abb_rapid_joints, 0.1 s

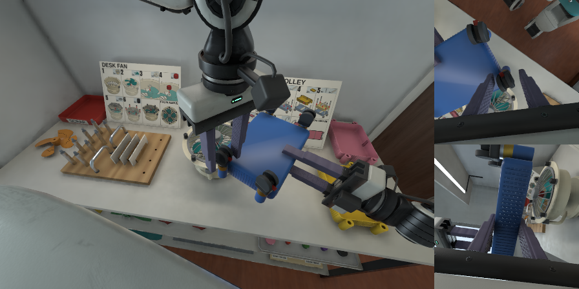R joints 50 59 -76 111 0 28 -28, 436 -26 276, 22 98 1, 0 1 -100, 44. L joints 133 31 -111 118 -56 77 133, 342 100 324, 0 -1 -100, -83 55 0, 52. Torso joints 371. Base. Head 23 48. Camera 143 31 598, 62 26 -74, 39 -92 0
T_ROB_R: MoveAbsJ [50.0,59.3,-76.5,111.3,-0.3,27.8,-28.5], vmax, fine, tool0;
T_ROB_R: g_MoveTo 44.4;
T_ROB_L: MoveAbsJ [132.9,31.0,-110.9,118.4,-56.0,77.0,133.2], vmax, fine, tool0;
T_ROB_L: g_MoveTo 51.8;
Set_torso [371.1];
Set_base [0.0,0.0,0.0];
Set_head [23.0,48.0];

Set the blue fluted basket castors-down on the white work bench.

T_ROB_R: MoveAbsJ [47.0,60.2,-74.3,113.2,1.3,26.3,-31.2], vmax, fine, tool0;
T_ROB_R: g_MoveTo 35.1;
T_ROB_L: MoveAbsJ [135.1,30.3,-113.3,118.4,-54.7,75.3,148.0], vmax, fine, tool0;
Set_base [0.1,0.0,0.0];
